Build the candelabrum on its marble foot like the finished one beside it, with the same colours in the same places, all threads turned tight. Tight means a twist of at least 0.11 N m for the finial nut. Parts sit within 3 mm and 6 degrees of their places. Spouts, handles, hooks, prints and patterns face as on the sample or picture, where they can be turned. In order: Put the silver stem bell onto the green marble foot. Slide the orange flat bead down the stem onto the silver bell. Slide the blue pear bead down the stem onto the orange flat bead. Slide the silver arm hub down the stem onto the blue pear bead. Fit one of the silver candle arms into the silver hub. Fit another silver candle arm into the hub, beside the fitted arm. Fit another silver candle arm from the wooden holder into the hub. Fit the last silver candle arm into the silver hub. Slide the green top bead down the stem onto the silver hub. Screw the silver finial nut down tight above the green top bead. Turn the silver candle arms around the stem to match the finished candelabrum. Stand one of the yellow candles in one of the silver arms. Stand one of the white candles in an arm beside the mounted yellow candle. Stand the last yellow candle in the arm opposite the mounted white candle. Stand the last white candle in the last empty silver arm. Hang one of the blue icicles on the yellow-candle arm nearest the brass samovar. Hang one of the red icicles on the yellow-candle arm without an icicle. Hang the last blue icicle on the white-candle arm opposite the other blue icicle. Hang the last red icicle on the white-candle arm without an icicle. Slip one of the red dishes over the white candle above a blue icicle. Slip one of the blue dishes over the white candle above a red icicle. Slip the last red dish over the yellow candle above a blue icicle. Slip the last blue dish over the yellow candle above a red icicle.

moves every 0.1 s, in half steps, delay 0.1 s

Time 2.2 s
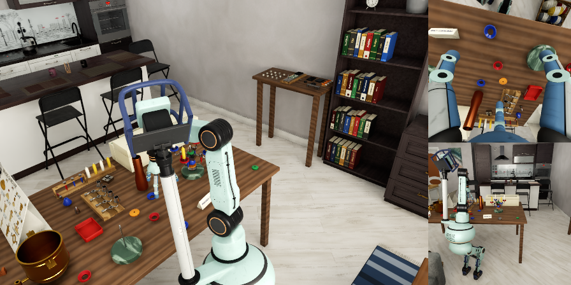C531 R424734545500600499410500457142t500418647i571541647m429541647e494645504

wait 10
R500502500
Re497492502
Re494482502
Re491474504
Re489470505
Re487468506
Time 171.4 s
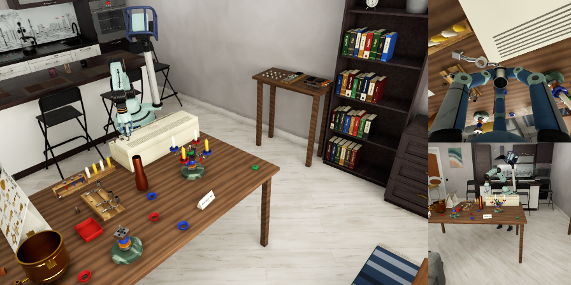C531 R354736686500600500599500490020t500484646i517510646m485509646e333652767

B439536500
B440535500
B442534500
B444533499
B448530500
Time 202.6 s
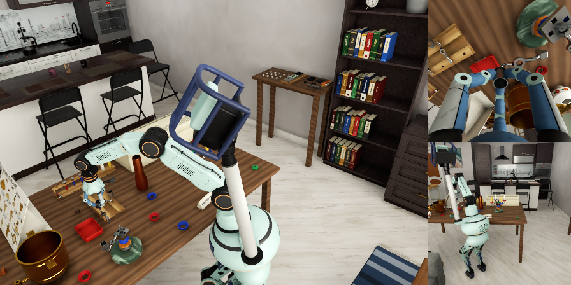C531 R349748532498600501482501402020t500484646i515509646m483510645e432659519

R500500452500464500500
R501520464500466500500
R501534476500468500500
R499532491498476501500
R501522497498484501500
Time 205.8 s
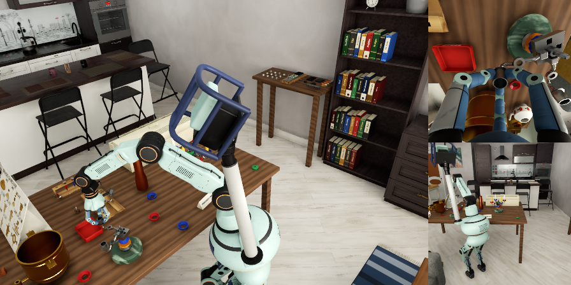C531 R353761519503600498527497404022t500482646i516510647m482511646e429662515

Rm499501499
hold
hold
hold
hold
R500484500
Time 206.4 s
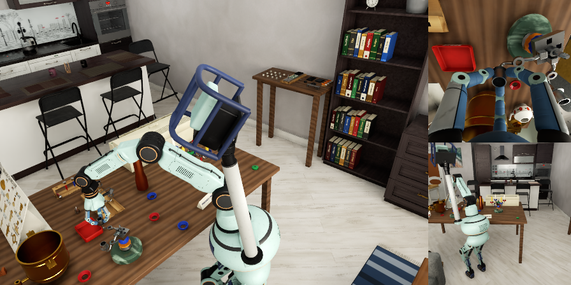C531 R352761519503600498527497404027t500480646i518511646m480512645e429662515

R498466501t500496500i503502500m497501501
R497450502501506502500t500495500i504502500
R492442503504514502500m498500501
R488446503504520502500t500497500
R487458501501522502500
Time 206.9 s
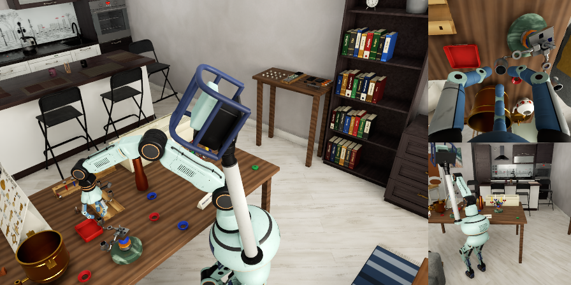C531 R351750520501600499521499402034t500475646i522512646m478513646e432659515

R489468502501518502500
R492480503501510502500
R497490502501504502500
R500498500500502500500
R500500500
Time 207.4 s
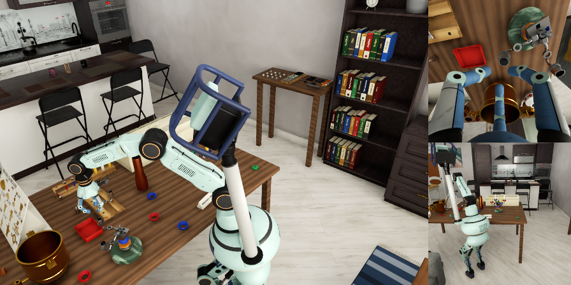C531 R349744520500600500510500400035t500474646i522513647m478513646e432658515

hold
hold
B502502493
B505505482
B510509468
B514513456
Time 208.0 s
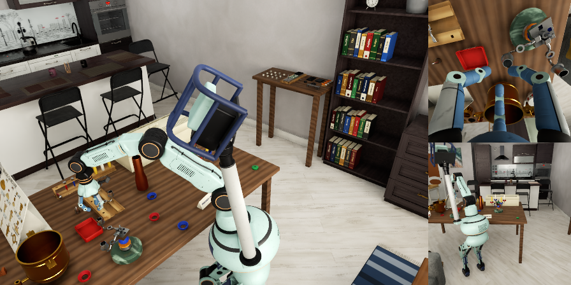C531 R348744524500600500506500400035t500474646i522513647m478513646e432658516

B517516445
B520518436
B522519430
B523520426
B524521425
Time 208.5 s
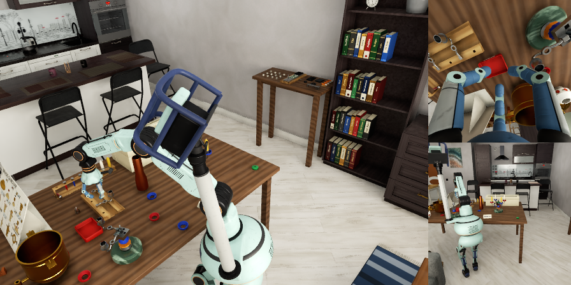C531 R345744547500600500483500401035t500474646i522513647m478513646e424658520

B524521424
B523520428
B521518433
B518516441
B515514451
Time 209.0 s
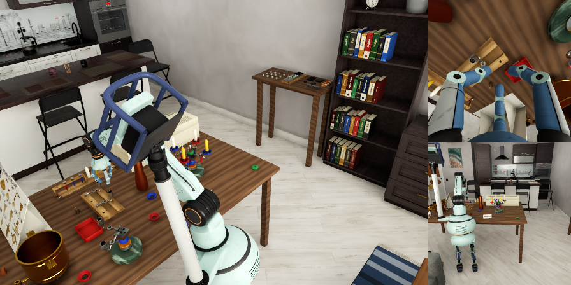C531 R347744575500600500457500410035t500474646i522513647m478513646e417658527

B512511462
B508507474
B503503488
hold
hold
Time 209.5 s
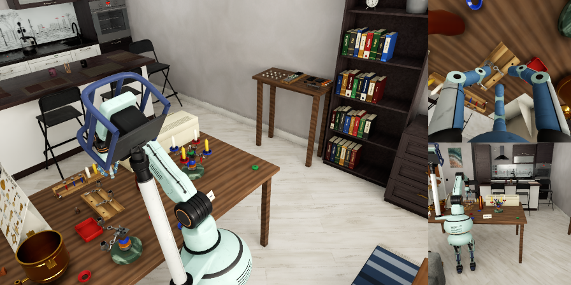C531 R350744585500600500448500414035t500474646i522513647m478513646e414658531

hold
hold
hold
hold
R497508502500508500500
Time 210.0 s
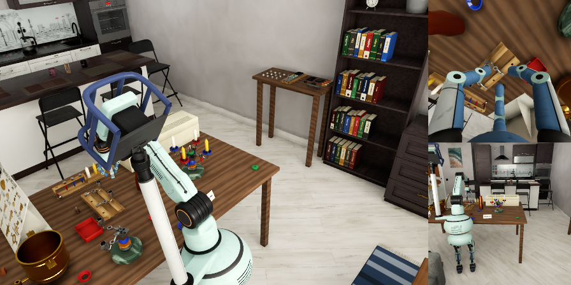C531 R350744585500600500448500414035t500474646i522513647m478513646e414658531

R493516507500516500500
R489526512500524500500
R487534513500532500500
R485538514500536500500
R484536515501536502500
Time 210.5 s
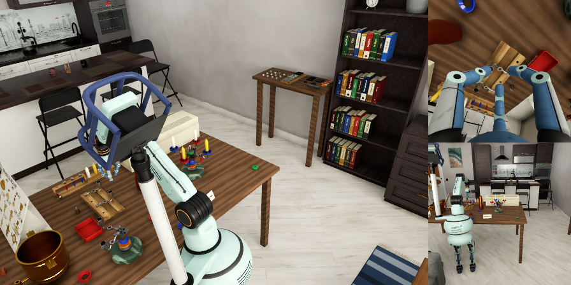C531 R348750587500600500432500427035t500474646i522513647m478513646e412662534

R484536515501536502500
R485536514500536500500
R485538514500538500500
R484538515500538500500
R484538513501536502500
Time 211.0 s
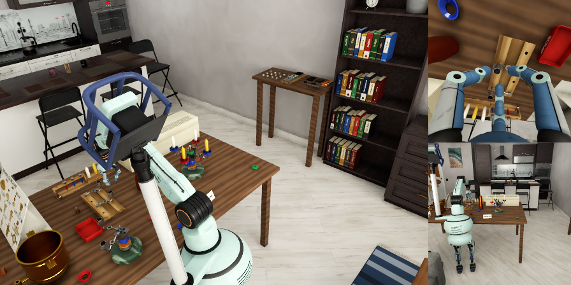C531 R343760591500600500411500455035t500474646i522513647m478513646e407671538

R484538513501536502500
R485536514500536500500
R484538515500536500500
R484538515501536502500
R485536514501536502500
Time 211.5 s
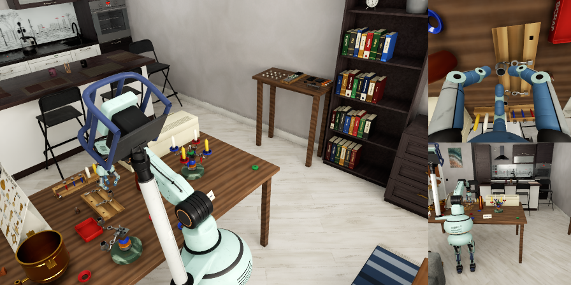C531 R339771595501600500401501487035t500474646i522513647m478513646e403681542

R487534513500534500500
R487532513500532500500
R488524510501524502500
R493516507501516502500
R497508502
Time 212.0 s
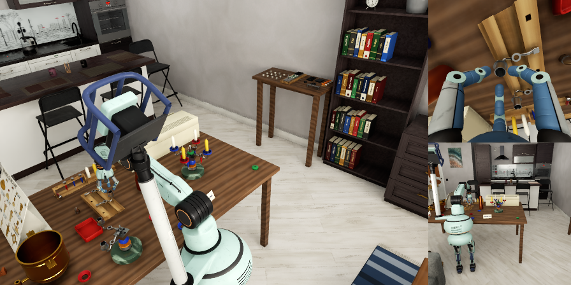C531 R335779598500600500401500516035t500474646i522513647m478513646e399693545

hold
R500500500
hold
R501502502
R499510503
R499522503
